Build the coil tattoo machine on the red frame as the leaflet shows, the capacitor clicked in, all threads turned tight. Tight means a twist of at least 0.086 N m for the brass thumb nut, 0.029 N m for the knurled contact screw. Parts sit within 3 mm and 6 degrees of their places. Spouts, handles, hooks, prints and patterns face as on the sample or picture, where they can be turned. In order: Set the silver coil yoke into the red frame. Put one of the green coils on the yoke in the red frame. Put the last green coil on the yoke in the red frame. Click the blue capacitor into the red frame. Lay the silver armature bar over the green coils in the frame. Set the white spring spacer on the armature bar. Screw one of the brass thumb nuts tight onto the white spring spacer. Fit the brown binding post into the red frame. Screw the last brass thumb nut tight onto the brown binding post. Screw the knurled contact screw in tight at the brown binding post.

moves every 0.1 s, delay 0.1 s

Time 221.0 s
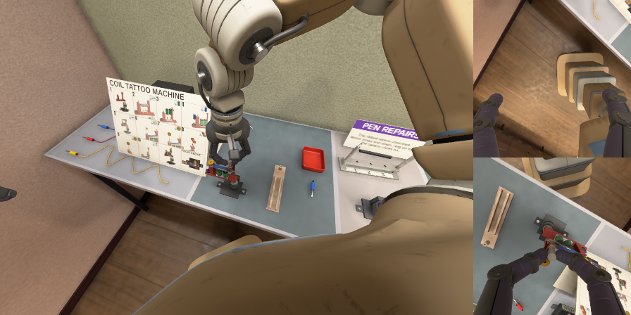C553 R495586311500600500400500506007t500487646i500511646e546498320 L406547263500600500592500538126t500575646i500426647e389479211

R501498500500554500500
R501498500500551500500
R501498500500532501500
hold
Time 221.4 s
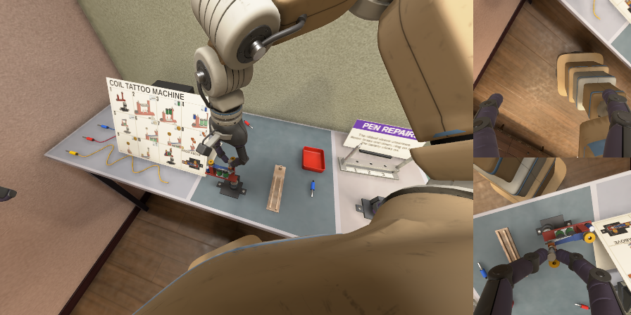C553 R495585311500600500424500565007t500487646i500511646e546500321 L406547263500600500592500538126t500575646i500426647e389479211

R502498499501503500500
hold
hold
R502498500500499500500
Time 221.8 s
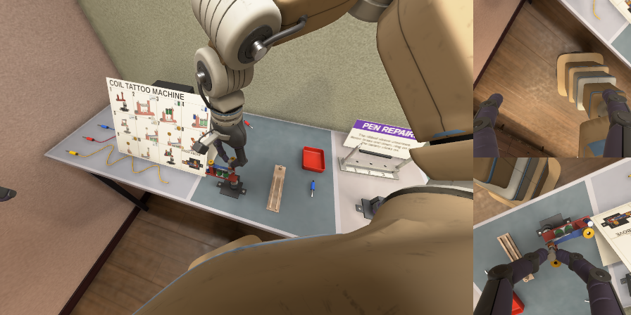C553 R495585311500600500426500567007t500487646i500511646e546500321 L406547263500600500592500538126t500575646i500426647e389479211

hold
Rt500508497i500488495
R501499499500499500500t500501500i500499500
R501499499500497500500t500498500i500502500
R502499499500494500500t500496500i500504500
